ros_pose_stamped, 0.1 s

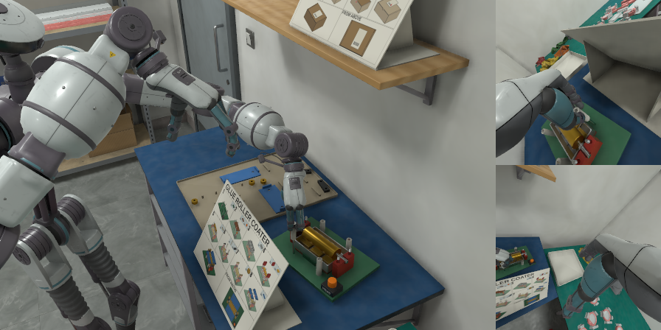R 637 -106 645, 0 0 -100, 100 0 0, 119, tips 21 -14 152, 30 130 154, 6 130 155. L 724 237 150, 0 -3 -100, -49 87 -3, 8, tips 21 -42 153, 30 -71 155, 6 -71 154. Base. Camera 1058 -808 1118, -34 76 -56, 92 38 -6
right_pose: {position: {x: 0.6369, y: -0.1058, z: 0.6454}, orientation: {x: -0.707, y: -0.707, z: -0.001, w: 0.003}}
right_gripper: {position: 0.1190}
right_thumb: {thumb_x: 0.0213, thumb_y: -0.0136, thumb_z: 0.1519}
right_index: {index_x: 0.0300, index_y: 0.1296, index_z: 0.1536}
right_middle: {middle_x: 0.0057, middle_y: 0.1303, middle_z: 0.1545}
left_pose: {position: {x: 0.7235, y: 0.2366, z: 0.1503}, orientation: {x: 0.251, y: -0.968, z: 0.016, w: 0.002}}
left_gripper: {position: 0.0082}
left_thumb: {thumb_x: 0.0215, thumb_y: -0.0424, thumb_z: 0.1528}
left_index: {index_x: 0.0296, index_y: -0.0706, index_z: 0.1546}
left_middle: {middle_x: 0.0056, middle_y: -0.0714, middle_z: 0.1536}
base: {forward: 0.0000, left: 0.0000, turn_left: 0.000}

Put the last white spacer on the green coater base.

right_pose: {position: {x: 0.6368, y: -0.1058, z: 0.6455}, orientation: {x: -0.707, y: -0.707, z: -0.001, w: 0.003}}
left_pose: {position: {x: 0.7235, y: 0.2366, z: 0.1463}, orientation: {x: 0.251, y: -0.968, z: 0.016, w: 0.002}}
left_gripper: {position: 0.0000}
left_thumb: {thumb_x: 0.0224, thumb_y: -0.0476, thumb_z: 0.1516}
left_index: {index_x: 0.0294, index_y: -0.0676, index_z: 0.1537}
left_middle: {middle_x: 0.0059, middle_y: -0.0689, middle_z: 0.1527}
base: {forward: 0.0001, left: -0.0001, turn_left: 0.000}
